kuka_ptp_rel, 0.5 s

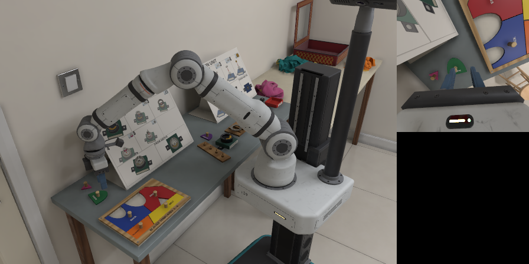R joints 39 43 82 0 55 -26, 546 -393 82, 0 0 -100, 22 98 1, 36. Torso joints 504. Base. Camera 906 549 844, -57 -64 -51, -74 67 -3

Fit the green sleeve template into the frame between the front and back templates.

PTP_REL {A1 1.14, A2 5.00, A3 -6.05, A4 -0.05, A5 1.09, A6 -4.54}
